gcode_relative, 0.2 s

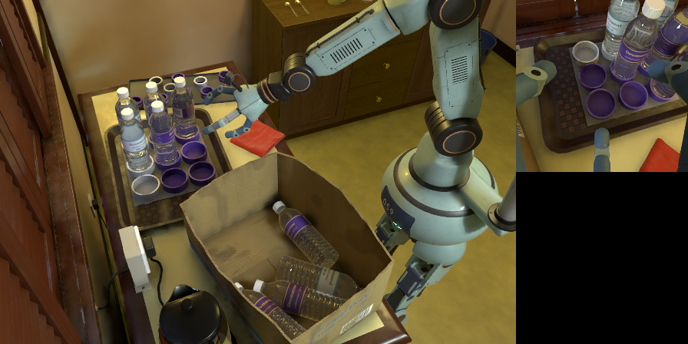R 553 -239 226, 73 -34 -59, -60 -73 -32, 98, tips 0 -57 147, 50 29 147, -49 29 147. Base. Camera 835 645 1021, -28 -62 -73, -91 41 0

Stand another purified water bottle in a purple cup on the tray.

G91 G1 X-7.5 Y18.2 Z8.9 A3.7 B2.5 C-0.4 S98.6
